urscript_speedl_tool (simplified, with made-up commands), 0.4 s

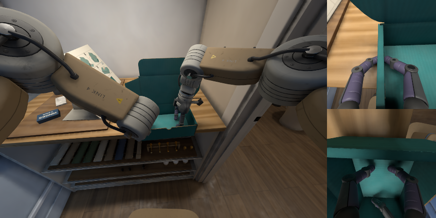R 66 395 370, -15 99 2, 11 4 -99, 30, tips 0 -24 146, 0 22 146. L -105 391 373, -12 67 73, 99 3 14, 6, tips 0 14 143, 0 -9 146. Base. Head 1 40. Camera 414, 0 65 76, 100 0 0

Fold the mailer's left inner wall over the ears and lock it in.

right: speedl(in_tool([0.001, -0.006, -0.028, -0.02, 0.00, 0.01]), a=5)
right: rq_move(150)
right: set_thumb([0.000, 0.000, 0.000])
right: set_index([0.000, -0.006, 0.000])
left: speedl(in_tool([0.018, -0.005, -0.009, 0.01, -0.08, 0.00]), a=5)
left: rq_move(255)
left: set_thumb([0.000, -0.005, -0.001])
left: set_index([0.000, -0.003, 0.003])
set_base([0.000, 0.000, 0.000])
set_head([0.00, 0.00])
